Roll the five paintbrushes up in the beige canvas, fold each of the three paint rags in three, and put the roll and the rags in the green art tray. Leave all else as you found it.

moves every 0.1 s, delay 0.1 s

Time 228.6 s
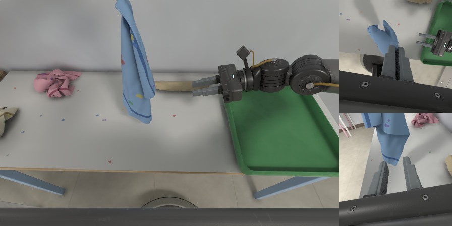C555 R516590333404527501501500600026e634550297 L476530336518597517598483495003e414471283 E500555

hold
hold
hold
hold
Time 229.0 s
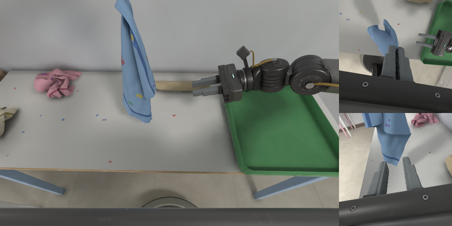C555 R516590333404527501501500600026e634550297 L476530336518597517598483495003e414471283 E500555

hold
hold
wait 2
R495489493500500503500
R490478485500500505500
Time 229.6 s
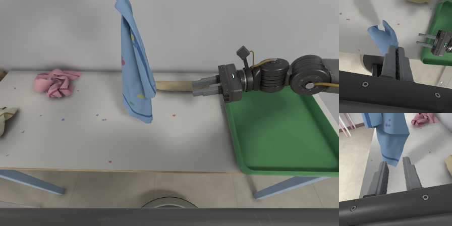C555 R516590333404527501501500600026e634550297 L476530336518597517598483495003e414471283 E500555

R487471480500500506500
R487472481500500506500
R492482488
R497492496500500502500
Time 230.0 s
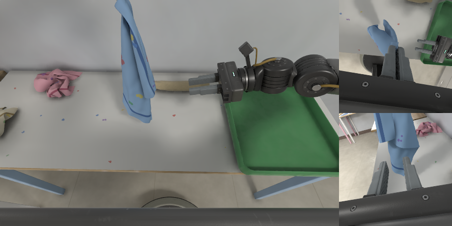C555 R512581326402520501501500600026e635550296 L476530336518597517598483495003e414471283 E500555

L500500500
hold
hold
hold
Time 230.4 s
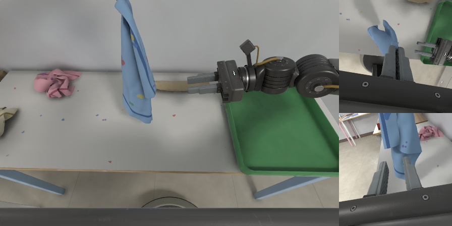C555 R511579325402518501501500600026e635550296 L476530336518597517598483495003e414471283 E500555

R498506500 L501499500500506500500
R496512501500500499500e496502505 L502498500500513500500
R495516501500500498500e494501507 L503498500500518500500
R494515502500500498500e494502507 L502499500500518500500
R495516501500500498500 L502499500500518500500
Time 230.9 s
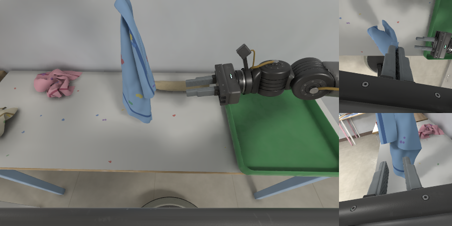C555 R510583325402520501501500600026e633551298 L477529336520597514596483479003e414470283 E500555

R495515501500500498503 L502498500500518500500
R495515501500500498500 L503498500500518499500
R495515501500500498500 L503498499500518499500
R495515502500500498500 L502499500500517500500
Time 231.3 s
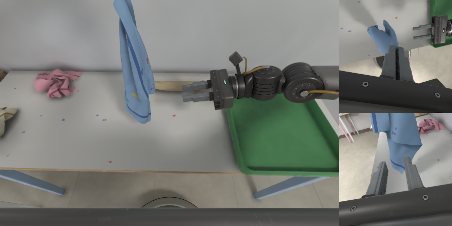C555 R508589326402522501501500600029e631553300 L478529336523597509589483459003e415471284 E500555

R495515502500500497500 L502498499500518500500
R495515502 L502498500500518500500
R496515501500501498500 L502498500500518500500
R495515501500501498500 L502499500500517500500
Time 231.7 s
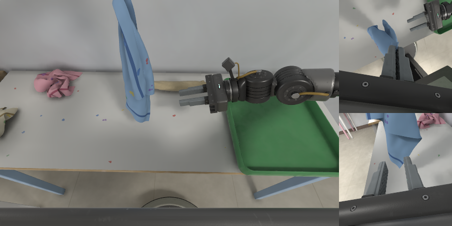C555 R506595327403525501501500600029e629555302 L479529336525597503577483439003e417470284 E500555

R495515501500500498503 L502499499500517500500
R495516501500500498500 L502498499500518500500
R495516502500500498500 L502498499500518500500
R495515502500500498500 L502498500500518500500
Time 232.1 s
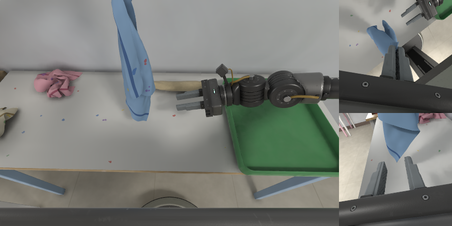C555 R504602327404527502502500600032e626559304 L480528336525597497558483420003e422469283 E500555

R495515501500500498500 L502498500500518500500
R495515501500500498500e492504506 L501499500500518500500
R495514501500500498500e492503506 L501499500500517500500
R495514502500500498500e492503506 L501499499500517500500
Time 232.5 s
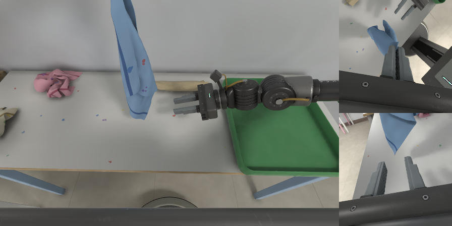C555 R502607328405530501501500600032e622561306 L480527336523597491537483409003e427468283 E500555

R496515502500500498500 L501498500500518500500
R496515502500500498500 L502498499500518500500
R495515501500500498503 L502498500500518500500
R495516501500500497500 L502498500500518500500
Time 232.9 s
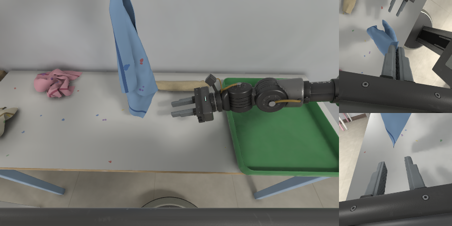C555 R500613329405532501501500600032e619563308 L481527336520597486514483403003e432467281 E500555

R496515501 L500499500500516500500
R497509501 L500499500500511500500
hold
hold
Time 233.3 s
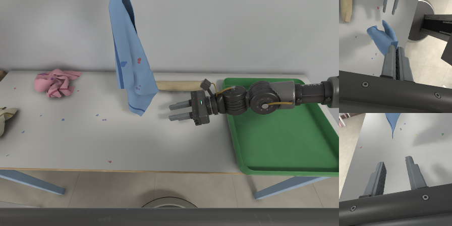C555 R499618329406534501501500600035e618565309 L481526336517597482496483402003e436467281 E500555

hold
hold
hold
hold
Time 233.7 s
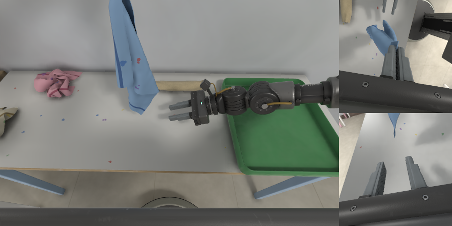C555 R499618329406534501501500600035e618565309 L481526336517597482496483402003e436467281 E500555

hold
hold
hold
hold
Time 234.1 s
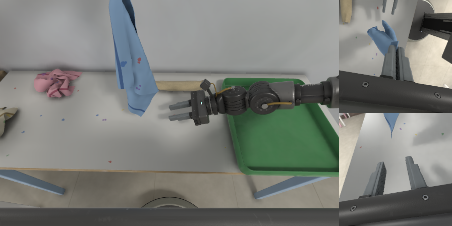C555 R499618329406534501501500600035e618565309 L481526336517597482496483402003e436467281 E500555

R488500499500500502497
R477500498500500503496
R469501497500500505500
R469500498500500505500
R470501498500501505500
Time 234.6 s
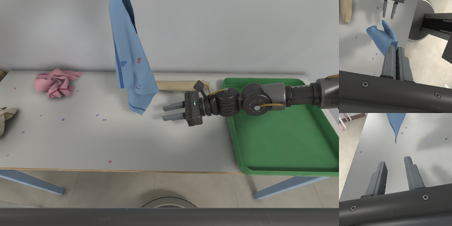C555 R490618328405530501501500600031e611570312 L481526336517597482496483402003e436467281 E500555

R471500498500501505500
R476501498e480510507
R481501499
R484501500
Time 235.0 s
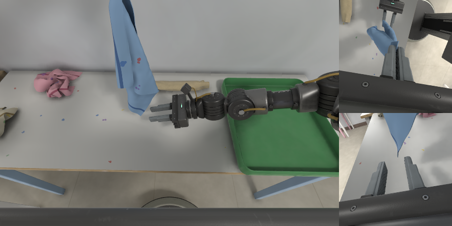C555 R481618328403525502502501600031e604575314 L481526336517597482496483402003e436467281 E500555

R484502500
R485502501
R485502500
R485501500
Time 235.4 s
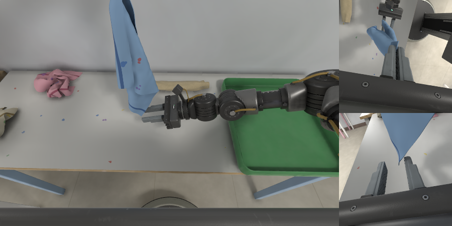C555 R474619328403525502502500600031e598577317 L481526336517597482496483402003e436467281 E500555

R485501500
R490501500
hold
hold
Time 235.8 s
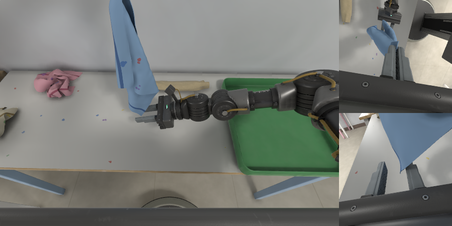C555 R469620328403525502502500600031e594578318 L481526336517597482496483402003e436467281 E500555

hold
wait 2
R500500500500500500495
hold
hold
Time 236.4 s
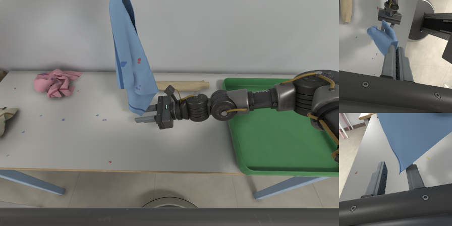C555 R469620328403525502502500600031e594578318 L481526336517597482496483402003e436467281 E500555

hold
R500500500500500500496
hold
R500500500500500500495
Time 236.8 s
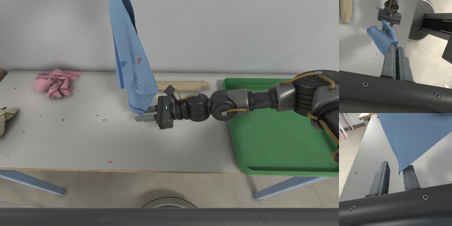C555 R469620328403525502502500600022e594578318 L481526336517597482496483402003e436467281 E500555

hold
hold
hold
R500499500500500500495
hold
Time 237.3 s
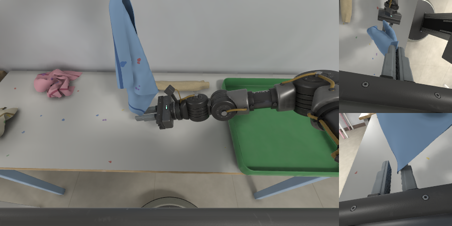C555 R469620328403525502502500600012e594578317 L481526336517597482496483402003e436467281 E500555

R500499500500500500497
hold
R500500500500500500497
hold
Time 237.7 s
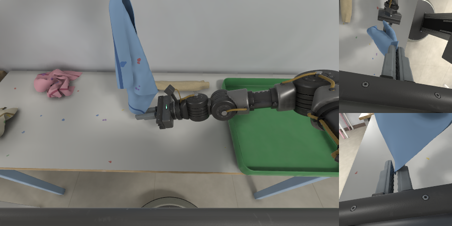C555 R469620328403525502502500600002e594578318 L481526336517597482496483402003e436467281 E500555

R500500499500500500497
hold
hold
R500500500500500500504
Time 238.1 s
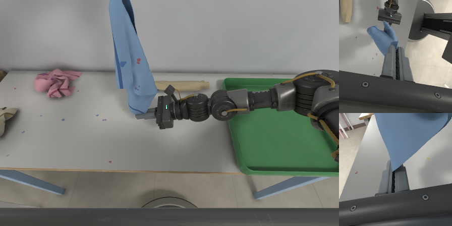C555 R469620328403525502502500600002e594578317 L481526336517597482496483402003e436467281 E500555

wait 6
R512498499500500496500 L488503498503499497500
R524496498500500492500 L475507496506499494500
R531494498500500489500 L465508494508498492500e435504494
R530494497500499489500 L463508494508498492500e435510496
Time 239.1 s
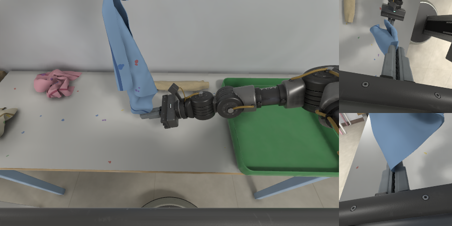C555 R476618327406533502502500600002e600571317 L474529335523597489496489401003e421467279 E500555

R532495498500499489500 L465508495508498493500e435516498
R533495498500499489500 L467509496508498493500e439518495
R531492497499500489500 L469511495505499493500e446519494
R528489496499500489500 L470514494502499493500e453521494
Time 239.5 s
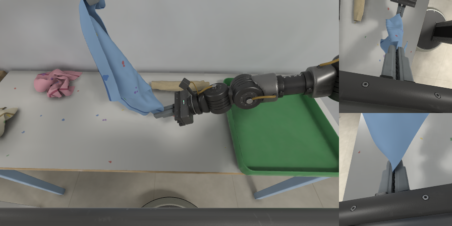C555 R487616327411545502502500600002e606562316 L462532333532595499499499400003e402471278 E500555

R526486497500500488500e512461497 L471517494500500493500e456525499
R526487498500499488500e510461496 L472518496500500493500e458528499
R527486498500500489500e510462494 L472518496499500493500
R527486497499500489500 L472518495499500492500
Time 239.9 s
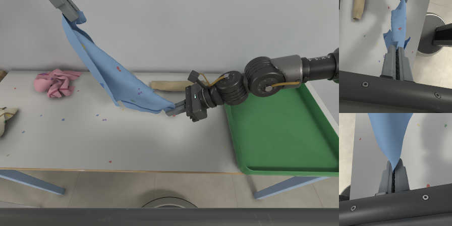C555 R499611325419559502502500600002e613545314 L449539331542591499499500400003e381483276 E500555

R524482497500500489500 L475521495500501492500
R520479497500499489500 L478524495500500493500
R518477498500500488500 L480527495500500493500
R518476498499500488500 L480528495500500493500
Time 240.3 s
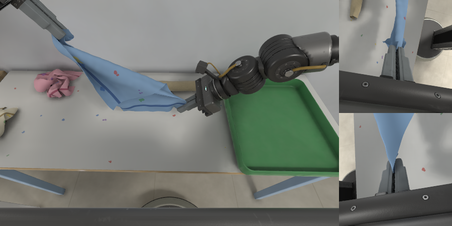C555 R508603325429570502502499600002e615531311 L440548329551586499499499400003e368494274 E500555

R518477497499500489500 L480528495500500492500
R517476497499500489500 L481528495500500493500
R514474498500500489500 L486529495500500493500
R509472498500499489500 L490531495500500493500e479535494
